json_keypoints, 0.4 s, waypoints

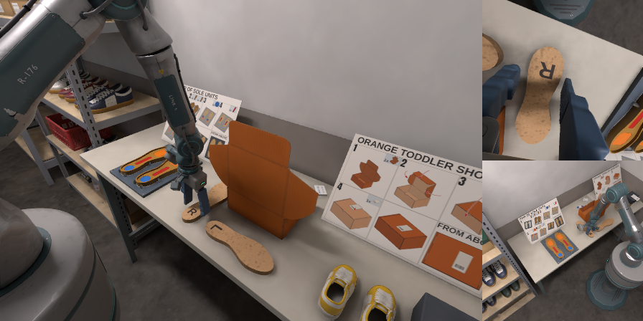R 468 -119 37, 4 14 -99, 30 94 14, 69. Base. Camera -56 -512 613, 78 30 -54, 37 -93 1
{"arm": {"points": [463.5, -135.4, 156.0, 455.0, -161.1, 30.9, 481.4, -77.1, 43.5]}, "base": [0.0, 0.0, 0.000]}

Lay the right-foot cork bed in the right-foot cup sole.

{"arm": {"points": [463.3, -134.9, 144.8, 454.4, -161.0, 19.9, 481.5, -77.3, 32.0]}, "base": [-0.3, 1.3, 0.000]}
